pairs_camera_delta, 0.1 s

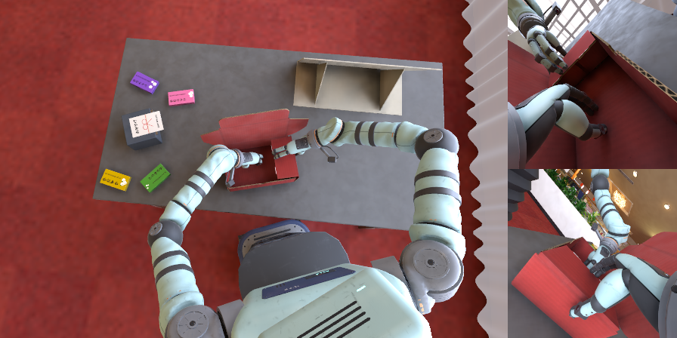R 112 -49 1061, -33 26 91, -93 10 -37, 67, tips 13 -1 105, 18 78 106, 4 79 105. L -7 -17 1120, 2 21 98, -94 35 -5, 27, tips 13 -19 104, 18 -59 105, 4 -58 105. Base. Camera 1886, -2 -21 -98

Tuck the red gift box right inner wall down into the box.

R: position x=-1 y=-1 z=+1 rotation rx=-0.1 ry=+0.0 rz=+0.0 grip=-33 thumb thumb_x=+0 thumb_y=+23 thumb_z=+0 index index_x=-1 index_y=-15 index_z=+0 middle middle_x=+0 middle_y=-7 middle_z=+0 | L: position x=-1 y=+3 z=+10 rotation rx=-0.1 ry=-0.3 rz=+0.1 grip=-3 thumb thumb_x=+0 thumb_y=-4 thumb_z=+0 index index_x=+0 index_y=-2 index_z=+0 middle middle_x=+0 middle_y=+0 middle_z=+0 | base forward=+0 left=+0 turn_left=+0.0
